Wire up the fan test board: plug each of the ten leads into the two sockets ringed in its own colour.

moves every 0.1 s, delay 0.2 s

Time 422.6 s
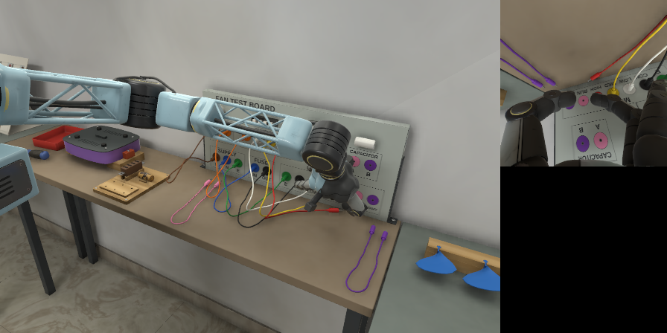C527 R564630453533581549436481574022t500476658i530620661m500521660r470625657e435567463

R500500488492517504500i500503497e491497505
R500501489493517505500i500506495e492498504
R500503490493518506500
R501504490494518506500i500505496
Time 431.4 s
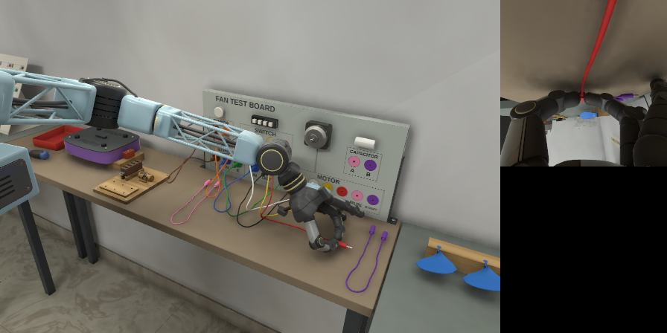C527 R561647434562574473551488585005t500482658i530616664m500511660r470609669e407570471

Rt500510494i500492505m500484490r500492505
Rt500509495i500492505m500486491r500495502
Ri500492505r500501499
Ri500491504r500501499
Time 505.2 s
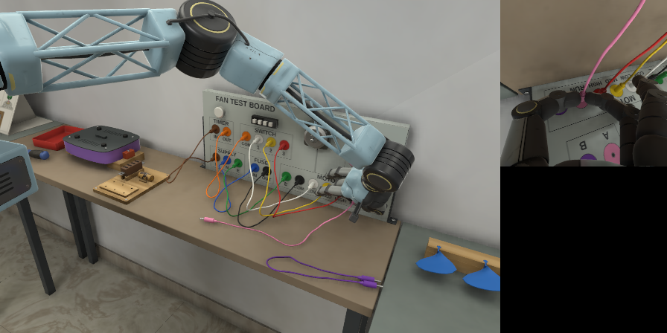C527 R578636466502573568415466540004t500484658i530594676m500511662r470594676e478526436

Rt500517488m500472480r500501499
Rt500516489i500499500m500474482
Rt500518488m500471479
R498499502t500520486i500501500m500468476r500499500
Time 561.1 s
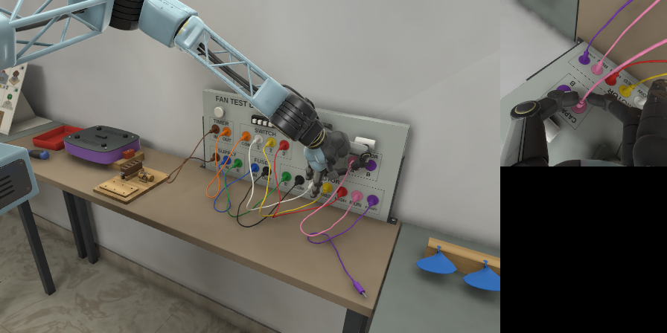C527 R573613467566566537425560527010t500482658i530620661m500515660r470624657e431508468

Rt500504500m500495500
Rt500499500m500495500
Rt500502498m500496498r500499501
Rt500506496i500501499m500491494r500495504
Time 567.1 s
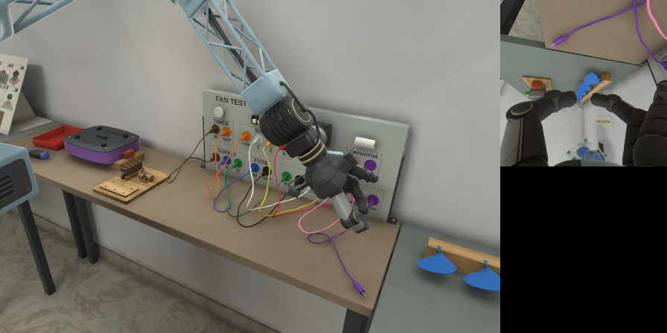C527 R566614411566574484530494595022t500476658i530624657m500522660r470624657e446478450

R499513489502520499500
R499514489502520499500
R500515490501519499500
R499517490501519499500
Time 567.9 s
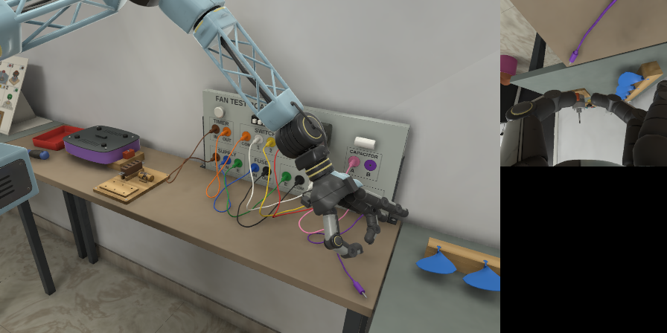C527 R566627401550573454576488564022t500476658i530624657m500522660r470624657e450494455

R499513499500509500500
hold
hold
R499500499
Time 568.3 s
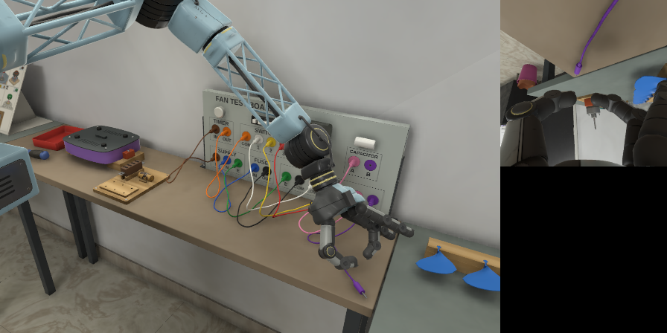C527 R565634400542573446586488550022t500476658i530624657m500522660r470624657e453505456

hold
hold
R500509499
R500518498500499501500
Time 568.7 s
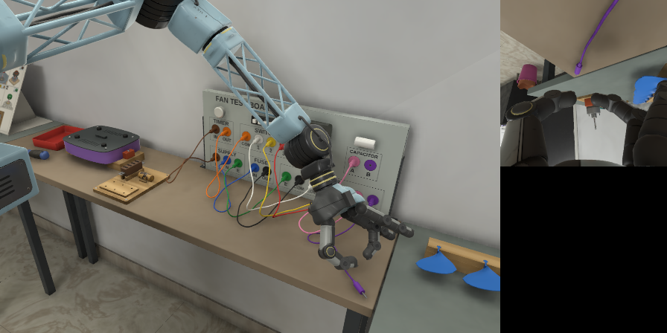C527 R565634400542573446586488550022t500476658i530624657m500522660r470624657e453505456

R501526497
R501525498501499501500
R500522499
R500516500501499500500
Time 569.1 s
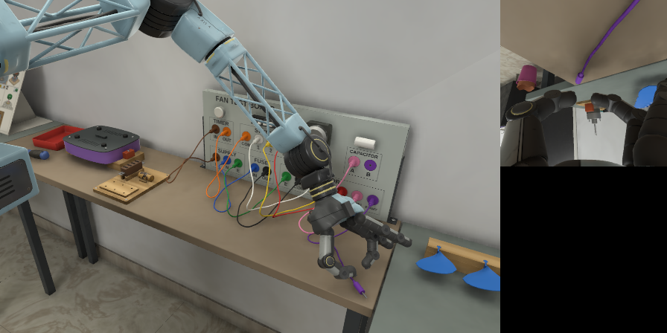C527 R565642399541573446586489550022t500476658i530624657m500522660r470624657e454509456

R499510500
hold
hold
hold
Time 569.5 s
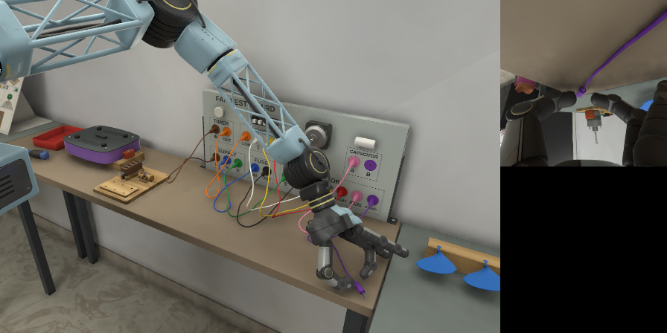C527 R565648399542574447585489551022t500476658i530624657m500522660r470624657e456515455

hold
R501505500500501500500
R501509500
R500511500500501500500
R500509500500501500500
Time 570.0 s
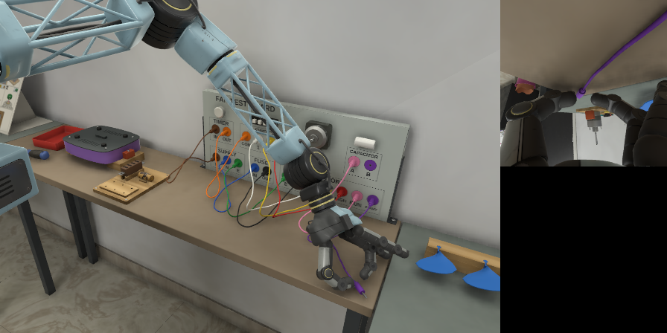C527 R565649399541574447586488550022t500476658i530624657m500522660r470624657e456515455

Rt500500501m500498500
Rt500503502m500495500
R500507502t500502502
Rt500502502m500495500
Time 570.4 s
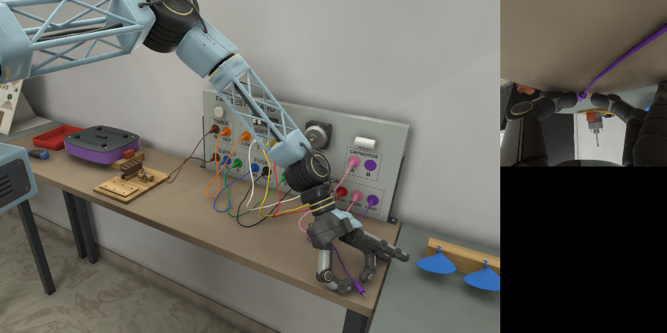C527 R565650399540574446586489550020t500478656i530625657m500521660r470624657e457517455

Rt500502502m500495500
Rm500495500
Rt500502502m500495500
Rt500502502m500495500
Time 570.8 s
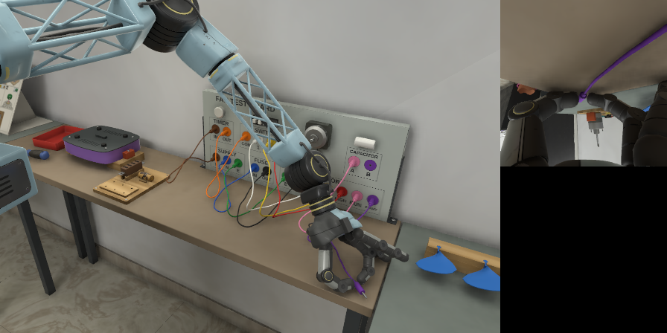C527 R565650399540574447586489550010t500481656i530625656m500514660r470624657e457517455

R501507501t500498502m500499500
Rt500504498i500497503m500489493r500498501
Rt500512494i500494506m500479485r500495504
Rt500517491i500492506m500472479r500492507
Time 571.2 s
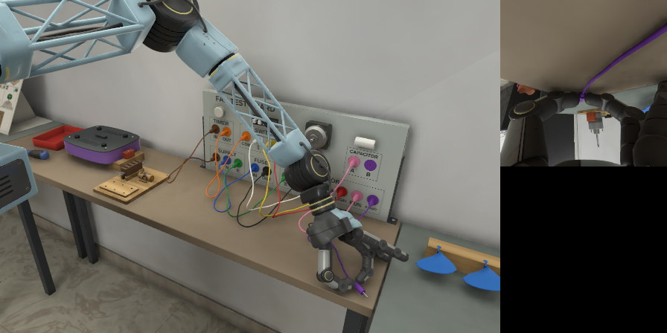C527 R565650399540574447586489550007t500481656i530625657m500511660r470624657e457517455

R500506501i500492507r500493505
R500500500t500519490m500471479r500494504
R500493500i500492506r500495504
R500484499i500491507m500471478r500492505
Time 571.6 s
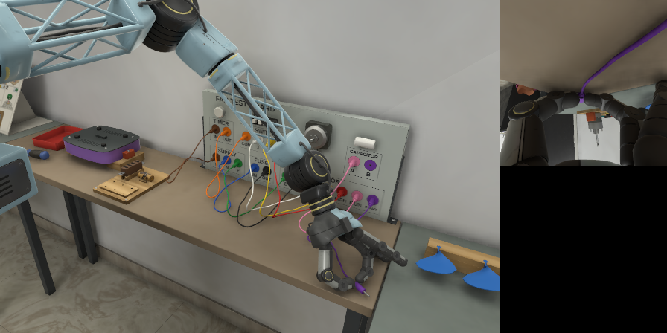C527 R565650399541574447586488550005t500481656i530623659m500510659r470613667e457517455

R500475499t500519488i500492506
R501473500t500516490i500492505m500474481
R500477500t500513492i500492505m500479485r500492504
R500486500t500509495i500492505m500484490r500492504
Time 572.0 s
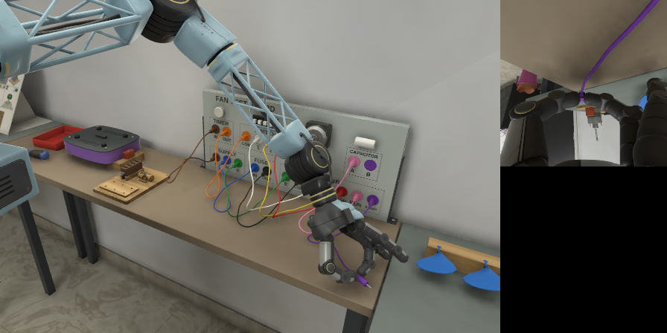C527 R565643399541574447586488550005t500482657i530613667m500510660r470605672e456512455

Ri500492505m500485491
Rt500508495i500492505r500496502
hold
R500498501500499500500
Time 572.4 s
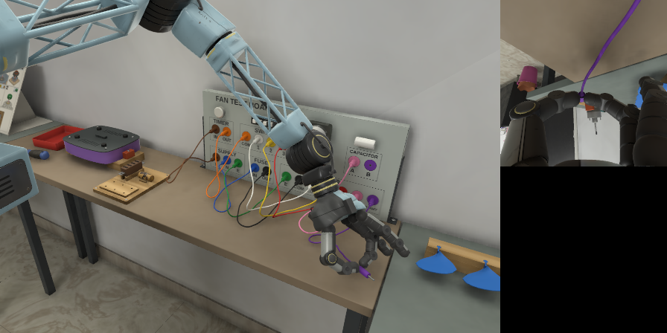C527 R565638399541574447586488550005t500482657i530602673m500510660r470597676e455507455

R500490504500494500500i500500499r500499500
R500480506500488500500
R499472508500483500500t500510495i500500499m500484490
R500471509500481500500i500496501
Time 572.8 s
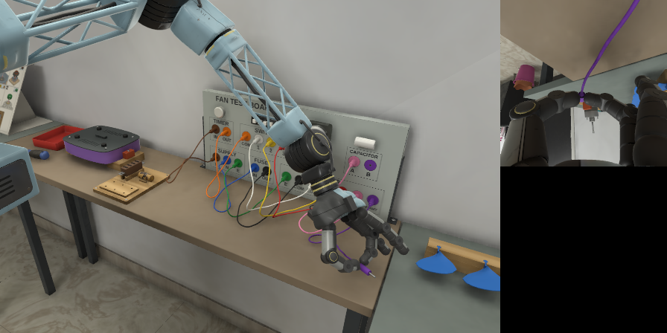C527 R566634401545574450582489557005t500482657i530598675m500510660r470595676e453502455

R500474509500480500500t500512493i500496502m500481487
R500477510501480500500t500513492m500478485
R500479510501481499500t500515490m500475482
R501482510501481499500t500517489m500473480
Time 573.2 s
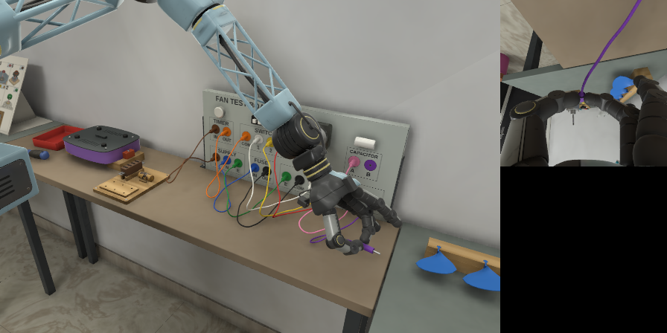C527 R566625404555574463565489575005t500482658i530595676m500510660r470595676e449492454

R500485511501480500500t500519487m500471477
R500486511501480500500
R501486510501480500500t500521487m500469476r500499500
R501487511501480500500
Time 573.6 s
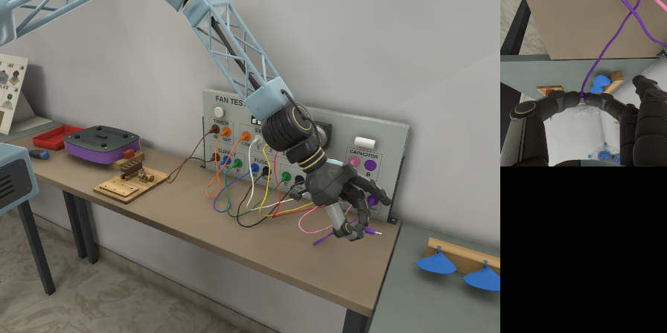C527 R566617410565574483539487591005t500482658i530595676m500510660r470595676e448480450

R501488511502480500500
R500489510502480501500e510482481
R500490512502480501500e512484479
R501491512502480501500
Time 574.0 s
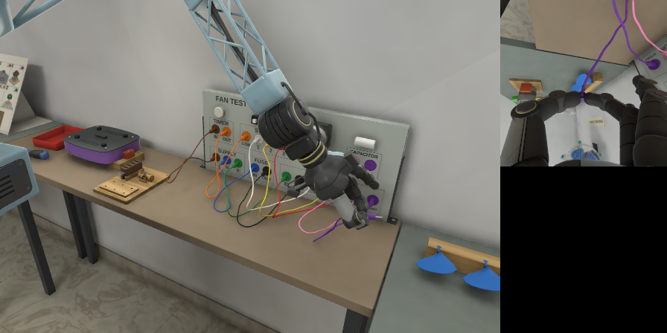C527 R566612414567574500515486598004t500483658i530595676m500511661r470594676e449474445

R502492512502480500500
R502492511502480500500
R502494513503480501500
R502494514503480501500
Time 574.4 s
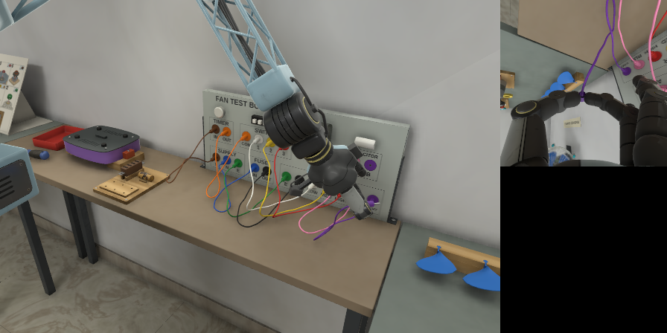C527 R566608421563575522484484597004t500483658i530595676m500511661r470594676e455467435

R503496513503480501500
R502498514503480501500
R504498514503480502500
R504498514502480502500
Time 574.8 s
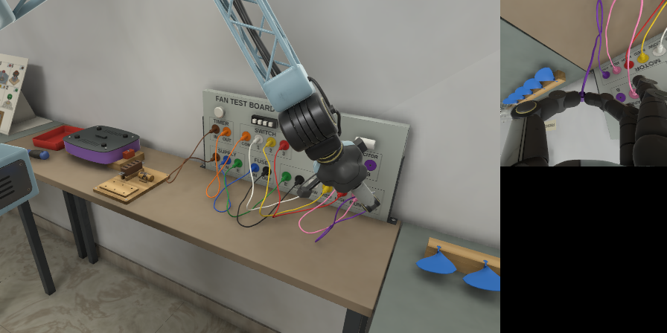C527 R567607426554574539461481590004t500483658i530595676m500511661r470594676e461465429

R505499516502480502500
R506501518503480502500
R508503520503480502500
R510505522503480503500
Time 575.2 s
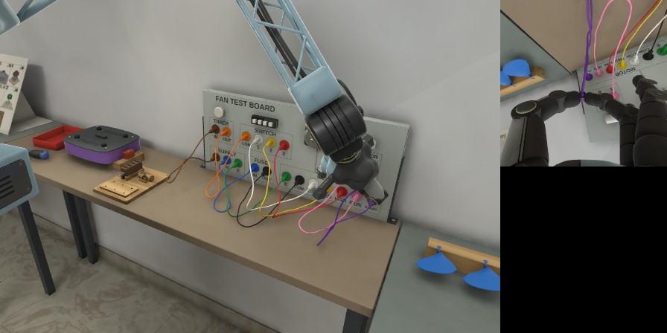C527 R568606433539574555438477575004t500483658i530595676m500511661r470594676e468467422

R513508528502481503500
R517509532502483503500t500518488i500499500m500470478
R518507534502488502500m500471479
R517505532501493501500t500515490i500498501m500475483r500498501
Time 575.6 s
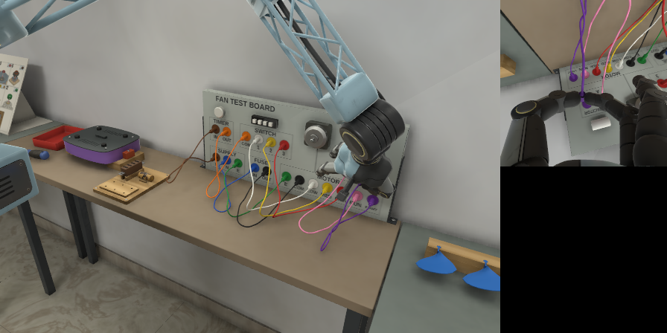C527 R573609445517573566420472552004t500483658i530594676m500511661r470594676e478479419

R515501529501497500500t500516489i500499500m500473481r500499501
R513500525t500518488i500501500m500471478
R509499515t500516489i500501500m500473481
Rt500514491i500499501m500477485r500498501
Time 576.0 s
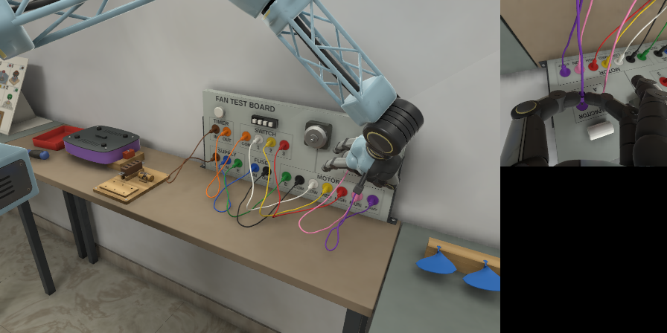C527 R578610456511573568417470546004t500483658i530593677m500511661r470593677e481486420

Rt500510494i500496501m500482489r500497501
Ri500498500m500483490r500499500
R500500500i500501499r500501499
R500500502i500503499r500503499
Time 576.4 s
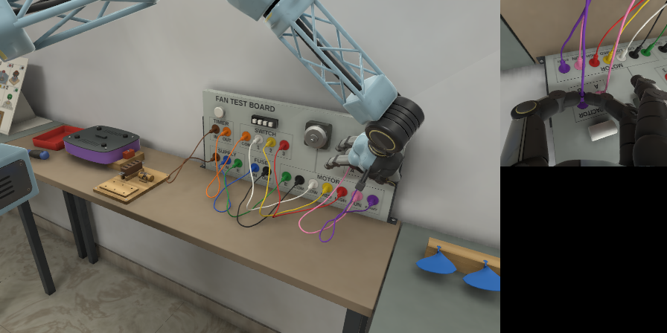C527 R580610459512573568417470547004t500483658i530591678m500510661r470591678e481488421

R501500504499500500500
R501499506498500500500
R502499507
R502499507
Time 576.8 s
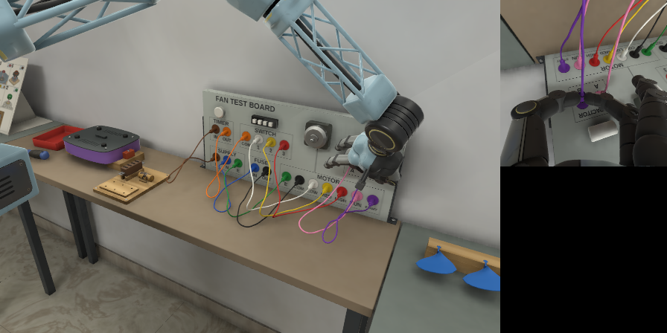C527 R580610460512573567417471547004t500483658i530594677m500510661r470594677e481488421

R503500506
R503500505500499500500
R502499504500498500500
R501499502501496499500
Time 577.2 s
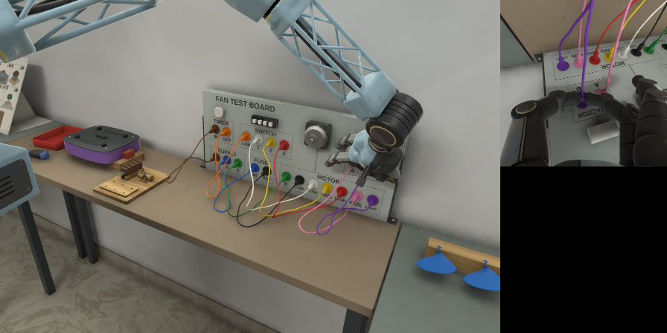C527 R581610462512574566417471547004t500483658i530594677m500510661r470594677e480489422

R500500501502495499500t500512492i500501500m500480487r500501499
R500500501501496500500t500514491m500477484
R501500502501497500500t500512493i500499500m500480487r500499500
R500499503t500514491i500499500m500477484r500499500
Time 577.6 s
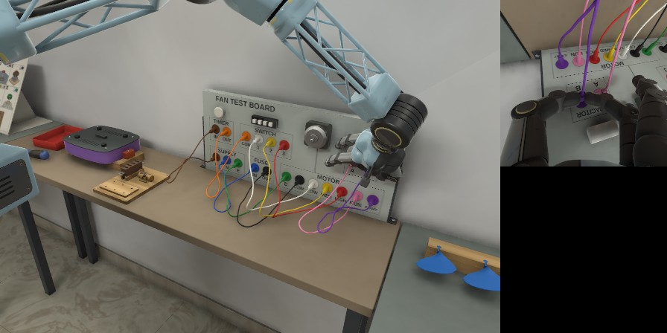C527 R582610463509573568414471542004t500483658i530595676m500510662r470594676e482491421

Rt500516490m500474481r500500501
Rt500517488i500501500m500472478r500501500
Rt500519487m500469476
Rt500520486m500468474
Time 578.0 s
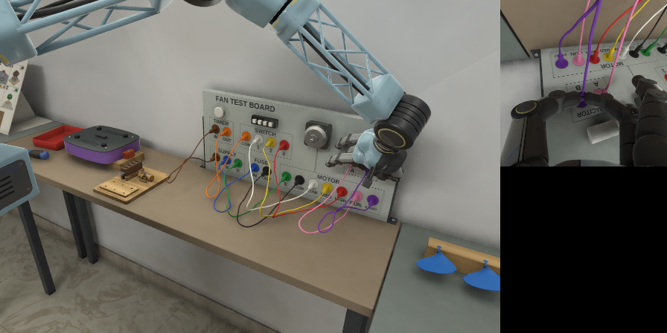C527 R582610463507573568413471540004t500483658i530594677m500511662r470594677e483492421

hold
R499500503
hold
R499500505
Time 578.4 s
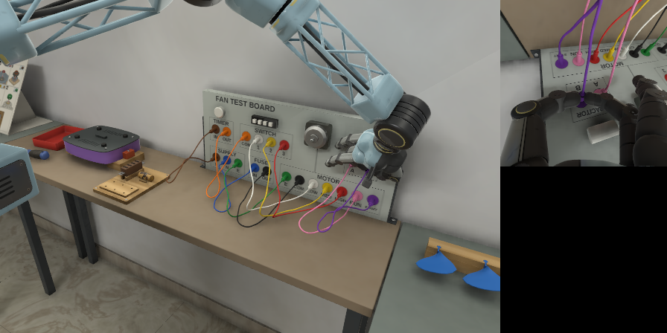C527 R582610463508573568413471541004t500483658i530594677m500511662r470594677e482492421

R500500506
R501500507
hold
hold
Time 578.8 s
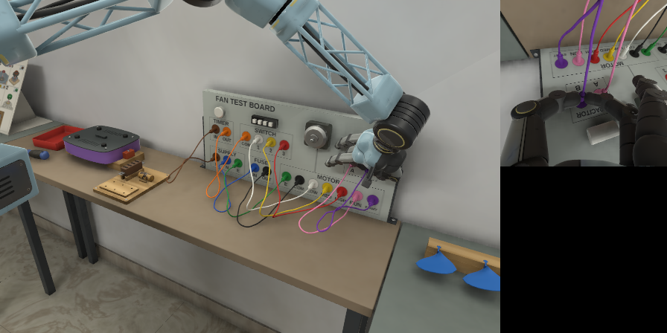C527 R582610464508573568413471541004t500483658i530594677m500511662r470594677e482492421

hold
hold
hold
R499500503501499501500t500514492m500476483
R500500501501499503500t500504498m500492496
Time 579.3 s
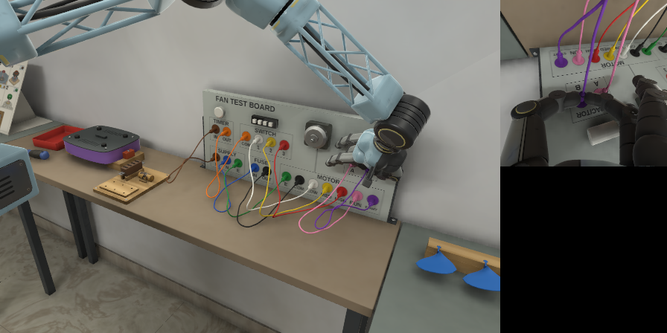C527 R582610464507572569413471540004t500483658i530594677m500511662r470595676e483493421

R500501500502500504500t500499500m500501500
R499501499502500504500
R498502498503498503500t500499500
R498502495504497501500t500499500m500501500
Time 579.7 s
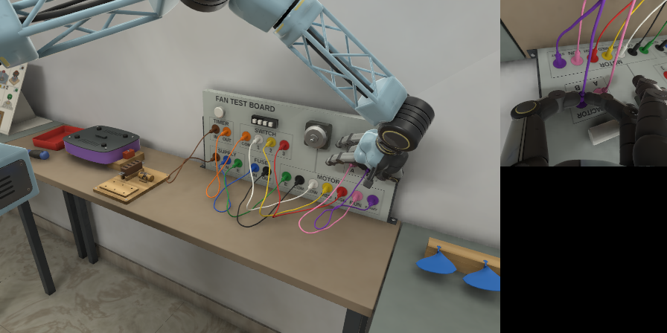C527 R582611464504571570414467539005t500482658i530594677m500511662r470595676e484494420

R496505495504497500500t500496500m500504500
R496505497503498500500t500502500i500530480m500498498r500530480
R497505500t500506500
R499503500501499500500m500498499r500523484
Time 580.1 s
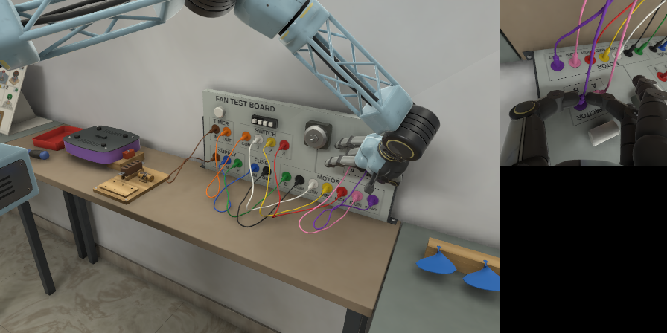C527 R581612463501568573413464534010t500480658i530596676m500514662r470596676e486496417

Rt500505500
Rt500502498i500501500m500494497r500501500
Rt500505496i500496504m500488493r500493506
Rt500509494i500493506m500483490
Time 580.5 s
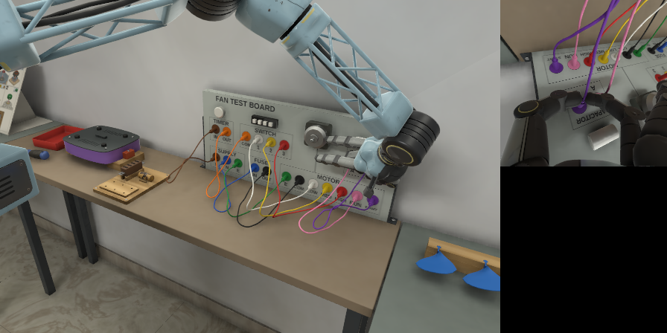C527 R580613463500567574413463533003t500485658i530624657m500512661r470625657e487498416

R500499502i500493506r500490508
R501499503t500510494i500492506m500484491r500494505
R501499505i500492506r500496503
R502499507i500492506m500484491r500497502
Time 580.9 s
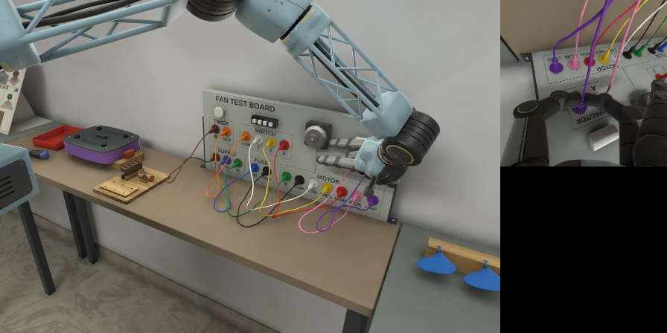C527 R581613463500567574413463533000t500485657i530618663m500508659r470612667e487498416

R502498509i500492505
R502498511
R502498511
R503499512i500495503r500498501
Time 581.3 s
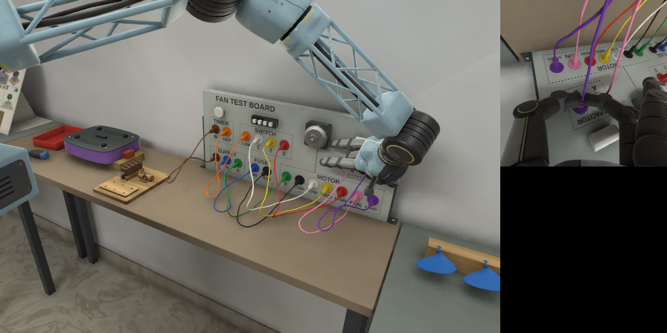C527 R581613464500567574413463534000t500486657i530607671m500508659r470609670e487498416

R502499514i500494503
R501499515
Ri500496502r500497502
Rt500509497i500496502r500496502
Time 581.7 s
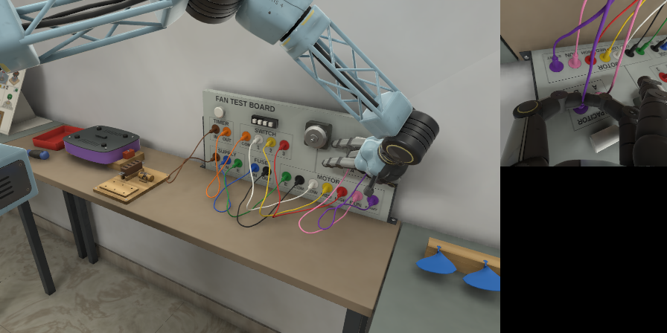C527 R582614465501567574414463534000t500486655i530600674m500508658r470606671e487499417

hold
R502498510
Ri500498500r500497501
R501498510i500499500m500485492
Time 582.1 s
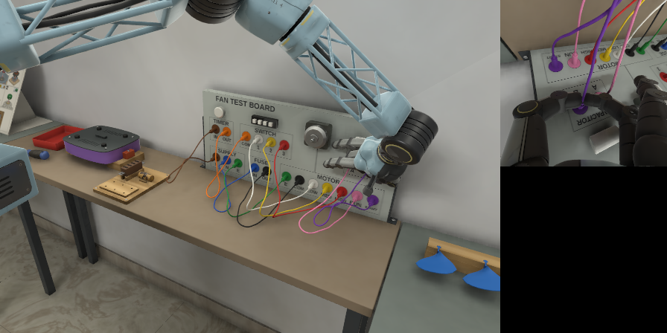C527 R581614465501567574414463534000t500486655i530597676m500508658r470602673e487499417

R501498509t500504498i500507496m500491495r500504497
R501498507t500496501i500520489m500504500r500516490
R500498506t500491503i500520488m500512502r500520487
R500498504t500490503i500516489m500514502r500516489
